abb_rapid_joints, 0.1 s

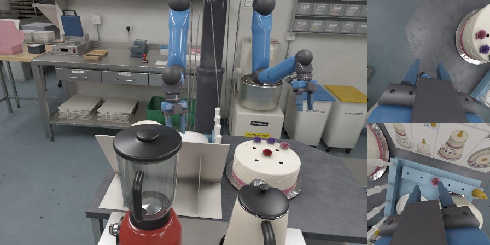R joints 7 20 92 7 -97 -21, 605 -250 162, 27 9 -96, 28 -96 -2, 46. L joints 19 4 123 2 -106 -5, 477 340 211, 35 8 -93, 22 -98 0, 46. Torso joints 804. Base. Camera 1598 -309 696, -89 8 -44, 7 100 3
T_ROB_R: MoveAbsJ [6.8,20.4,91.8,7.2,-97.3,-21.2], vmax, fine, tool0;
T_ROB_R: g_MoveTo 46.2;
T_ROB_L: MoveAbsJ [18.5,3.7,123.3,2.0,-106.1,-4.8], vmax, fine, tool0;
T_ROB_L: g_MoveTo 46.5;
Set_torso [803.5];
Set_base [0.0,0.0,0.0];

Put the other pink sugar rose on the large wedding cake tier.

T_ROB_R: MoveAbsJ [9.2,18.7,87.1,8.3,-90.1,-27.2], vmax, fine, tool0;
T_ROB_L: MoveAbsJ [18.6,3.7,123.2,2.0,-106.1,-4.9], vmax, fine, tool0;
Set_base [0.0,0.1,0.0];
